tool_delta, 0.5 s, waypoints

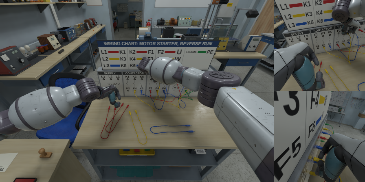R 185 527 800, 6 93 36, 100 -5 -4, 0, tips 23 44 133, 27 68 137, 9 56 78. L -108 496 524, 42 91 4, 8 1 -100, 12, tips 24 -35 133, 26 -81 135, 9 -54 93. Base. Head 0 38. Camera 1521, 0 61 79, 100 0 0

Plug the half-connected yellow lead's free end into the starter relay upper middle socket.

R513499505500501500501t505523487i505477484m500499500 L499499501500499498501t500501500i500500500m500500499 B500500500
